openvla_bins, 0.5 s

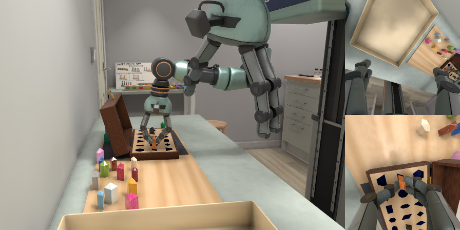R -61 80 934, -12 97 22, -99 -12 -5, 7, tips 0 -13 145, 12 11 146, -12 12 146. L 75 -16 401, -4 89 46, -64 -38 67, 126, tips 0 75 145, 12 -74 147, -12 -74 147. Base. Camera 348, 0 -98 -21

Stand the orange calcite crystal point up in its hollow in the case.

128 140 131 128 128 128 0 128 128 128 128 128 128 128 128 128 128 128 128 128 128 128 255 128 128 128 128 128 128 128 128 128 128 128 128
